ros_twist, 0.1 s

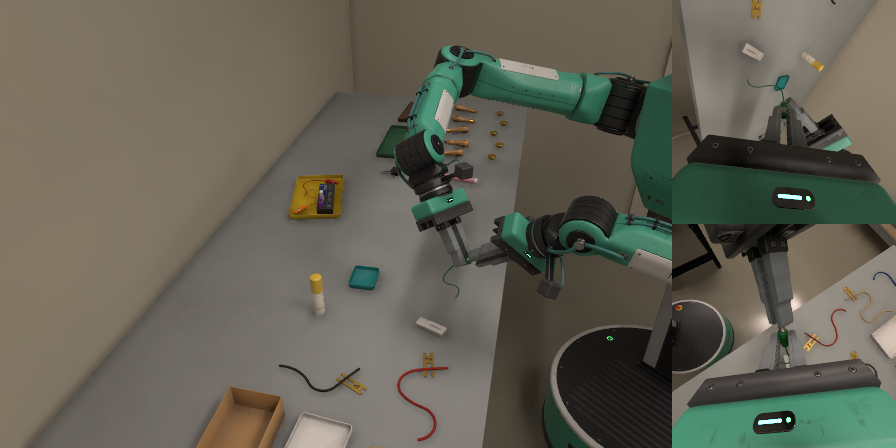R 689 -133 190, 5 64 -76, 97 17 20, 13. L 681 -101 206, 26 -75 -61, 59 -37 72, 9. Camera 1309 458 832, -43 -71 -55, -83 55 -7

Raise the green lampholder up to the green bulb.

right_twist: {linear: {x: 0.000, y: 0.000, z: 0.000}, angular: {x: 0.00, y: 0.00, z: 0.00}}
right_gripper: {position: 0.000}
left_twist: {linear: {x: 0.003, y: -0.002, z: -0.001}, angular: {x: 0.62, y: -1.64, z: -1.31}}
left_gripper: {position: 0.000}
